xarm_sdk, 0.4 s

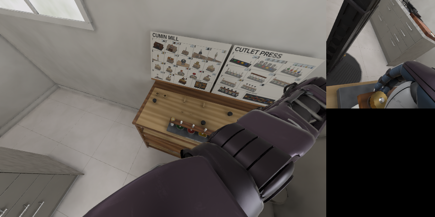R 94 -485 119, 0 0 -100, 13 99 0, 34, tips 12 16 105, 20 63 105, 5 62 105, -8 34 55, -18 33 50. Base. Head -30 57. Camera 110 -39 765, 47 -27 -84, -50 -87 0
arm.set_servo_cartesian([93.5, -484.7, 119.2, 180.0, 0.1, 172.5])
arm.set_gripper_position(362)
arm.move_thumb(12.4, 15.7, 104.7)
arm.move_index(19.9, 62.9, 105.5)
arm.move_middle(5.0, 62.4, 104.7)
arm.move_ring(-8.1, 34.2, 55.2)
arm.move_little(-18.0, 33.1, 49.6)
base.move(0.0, 0.0, 0.0)
head.move(-29.8, 57.3)

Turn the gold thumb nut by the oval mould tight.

arm.set_servo_cartesian([94.1, -485.7, 119.8, 179.6, -0.1, 227.3])
arm.set_gripper_position(368)
arm.move_thumb(12.5, 15.8, 104.7)
arm.move_index(19.8, 63.2, 105.6)
arm.move_middle(5.0, 62.5, 104.7)
arm.move_ring(-8.2, 34.0, 55.1)
arm.move_little(-18.3, 33.3, 49.3)
base.move(0.1, 0.2, 0.0)
